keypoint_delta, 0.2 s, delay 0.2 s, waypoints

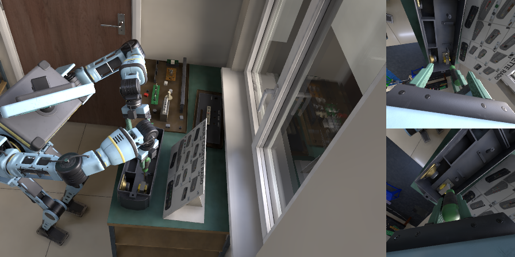R -52 1238 870, 0 100 -2, 57 2 82, 29. L -88 1173 993, 24 88 -42, 90 -36 -24, 80. Base. Camera 1461, 10 75 66, 99 -13 0

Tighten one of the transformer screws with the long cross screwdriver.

R495500502532500521472500479 L502500501497500498496499499 B500500500
